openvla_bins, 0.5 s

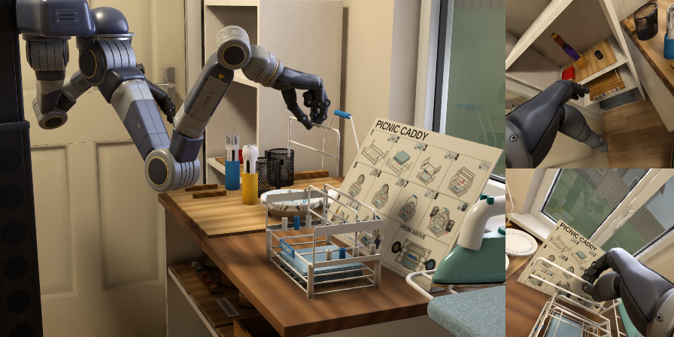R 123 -98 1453, 32 89 33, 88 -41 24, 0, tips 15 38 124, 24 52 126, 6 54 125, -10 43 56, -22 42 51. L -297 -144 2147, -1 97 23, -83 12 -54, 96, tips 15 12 123, 21 -106 124, 4 -106 125, -13 -107 122, -28 -104 102. Base. Camera 530, 0 -97 -23

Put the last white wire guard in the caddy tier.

112 183 57 128 128 128 0 128 128 128 128 128 128 128 128 128 128 128 128 128 128 128 128 128 128 128 128 128 255 128 128 128 128 128 128 128 128 128 128 128 128 128 128 128 128 128 128
